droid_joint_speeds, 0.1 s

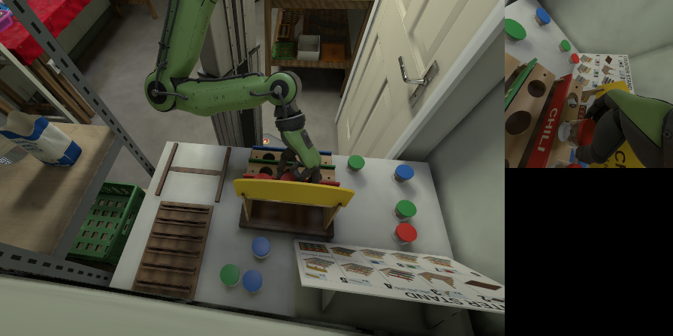R joints -18 37 131 -84 9, 366 -366 206, -8 -52 -85, 100 0 -10, 45, tips 15 16 124, 24 76 125, 7 76 125, -10 43 56. Torso joints 861. Base. Camera 473 -637 741, -33 40 -85, 82 57 -6

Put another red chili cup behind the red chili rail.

[-0.05, 0.01, -0.13, 0.20, 0.09, 0.68, 0.000, 0.000, 0.000, 0.000, 0.000, 0.000, 0.000, 0.000, 0.000, 0.000, 0.000, 0.000, 0.000, 0.000, 0.000, 0.00]
